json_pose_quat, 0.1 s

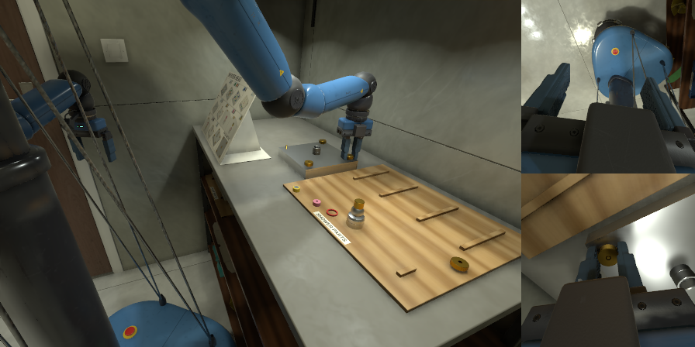R 544 -511 48, 0 0 -100, -42 91 0, 25. L 243 260 46, 0 0 -100, 25 -97 0, 94. Base. Camera -293 -485 377, 84 29 -46, 33 -94 1
{"right": {"position": [0.544, -0.511, 0.048], "rotation": [0.001, 0.216, -0.976, 0.000], "gripper": 0.025}, "left": {"position": [0.243, 0.260, 0.046], "rotation": [0.001, -0.992, -0.124, 0.002], "gripper": 0.094}, "base": [0.000, 0.000, 0.000]}

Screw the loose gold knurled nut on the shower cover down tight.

{"right": {"position": [0.543, -0.511, 0.050], "rotation": [0.001, 0.147, -0.989, 0.000], "gripper": 0.000}, "left": {"position": [0.242, 0.260, 0.046]}}
